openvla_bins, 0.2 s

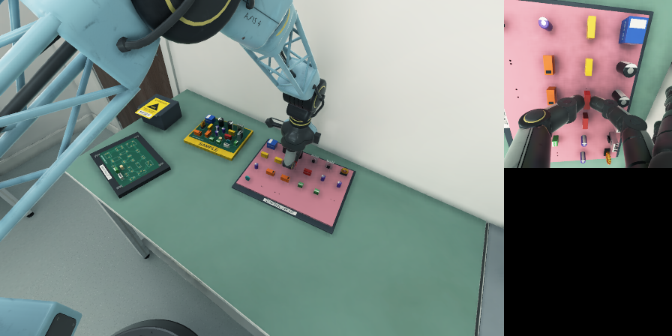R 140 -25 851, 4 59 81, 48 -72 50, 5, tips 0 -17 175, 30 119 162, 0 12 177, -30 120 161. Camera 674, 1 -66 -75

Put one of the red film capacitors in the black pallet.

115 118 116 128 117 116 0 128 128 128 128 124 130 128 128 128 128 124 131
